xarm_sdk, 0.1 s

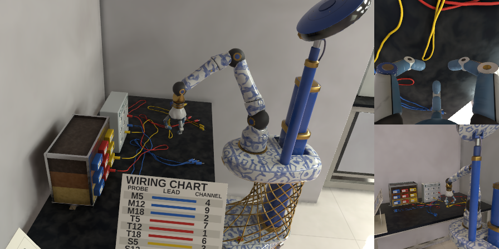R 469 -114 50, 1 -3 -100, -97 26 -2, 50, tips 0 -33 134, 29 16 134, -28 16 134. Base. Camera 710 1411 990, -17 -85 -50, -99 15 7
arm.set_servo_cartesian([468.6, -114.3, 49.5, -178.8, -1.3, -105.0])
arm.set_gripper_position(297)
arm.move_thumb(0.0, -32.8, 133.7)
arm.move_index(28.6, 16.3, 133.6)
arm.move_middle(-28.5, 16.2, 133.7)
base.move(0.0, 0.0, 0.0)

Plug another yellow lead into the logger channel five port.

arm.set_servo_cartesian([468.6, -114.3, 58.3, -179.0, -1.3, -105.0])
arm.set_gripper_position(300)
arm.move_thumb(0.0, -32.7, 133.7)
arm.move_index(28.0, 16.4, 133.8)
arm.move_middle(-28.4, 16.4, 133.7)
